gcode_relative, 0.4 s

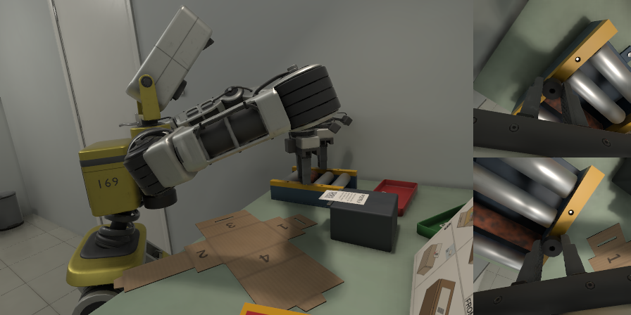R 423 -113 75, 0 0 -100, -14 -99 0, 26. L 545 -12 73, 0 0 -100, -36 -93 0, 26. Base. Camera 80 -738 301, 24 95 -21, 96 -26 -9

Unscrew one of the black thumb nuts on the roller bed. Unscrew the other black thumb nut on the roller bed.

T1 G91 G1 X0.0 Y0.2 Z-0.1 A-0.1 B0.0 C-31.9 S41.3
T2 G91 G1 X-0.7 Y0.8 Z0.3 A0.0 B0.0 C-32.1 S40.8
